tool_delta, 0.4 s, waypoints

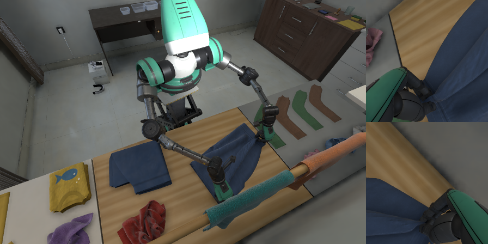R 202 900 237, -5 99 9, 56 10 -83, 0, tips 14 38 125, 20 53 126, 4 51 125, -12 47 122, -28 49 109. L 467 901 561, -21 93 29, -52 -36 78, 1, tips 16 -37 125, 22 -54 126, 6 -53 125, -12 -47 122, -27 -49 110. Base. Camera 1738, 1 80 61, 100 -1 0

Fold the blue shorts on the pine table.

R499508506500500500500t506536481i499478490m501491495r500501500l501500500 L500495503499500500499t504462480i497523489m499511494r500500500l500499500 B500500500
